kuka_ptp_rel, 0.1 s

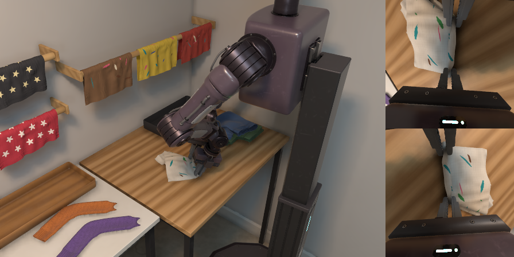R joints 29 32 -76 80 -34 -27 -31, 392 -56 823, 15 33 -93, 67 66 34, 8. L joints 37 15 -103 82 -41 -67 91, 311 25 823, 34 14 -93, -67 -66 -34, 9. Torso joints 944. Base. Camera -287 1061 1822, 44 -72 -54, -84 -53 3

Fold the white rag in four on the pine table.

R: PTP_REL {A1 -0.65, A2 1.10, A3 -0.21, A4 1.28, A5 0.66, A6 -0.17, A7 -0.12}
R: GRIP(6.5)
L: PTP_REL {A1 -0.63, A2 -0.51, A3 -0.08, A4 -0.03, A5 0.17, A6 -0.75, A7 0.14}
L: GRIP(6.8)
